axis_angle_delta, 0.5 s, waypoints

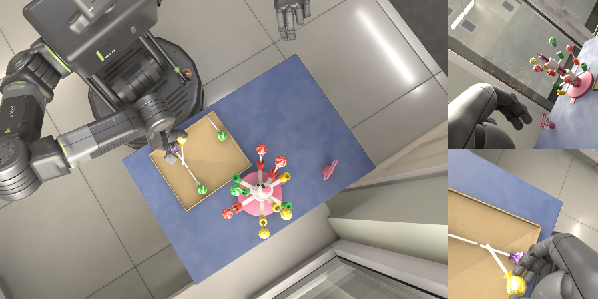R 430 -52 878, 23 50 -83, -30 -78 -55, 20, tips 15 30 124, 24 66 125, 6 64 125, -10 43 56, -22 41 51. L 445 308 1061, 48 -9 -87, -62 66 -41, 33, tips 15 -23 124, 24 -71 126, 6 -71 125, -10 -40 66, -21 -39 60. Camera 667 -87 1899, -13 10 -99, 67 74 -1

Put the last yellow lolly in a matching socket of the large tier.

right position: 3.4 6.4 1.2; rotation: 0.61 -0.14 -0.78 33.9; gripper: 0.6; thumb: 0.1 1.6 -0.5; index: -0.1 -0.8 -0.2; middle: 0.0 -0.8 -0.3; ring: 0.0 0.0 0.0; little: 0.0 0.0 0.0
left position: 0.0 0.0 0.0; gripper: 3.3; thumb: 0.0 0.0 0.0; index: 0.0 0.0 0.0; middle: 0.0 0.0 0.0; ring: 0.0 -0.1 -0.1; little: 0.0 0.0 0.0
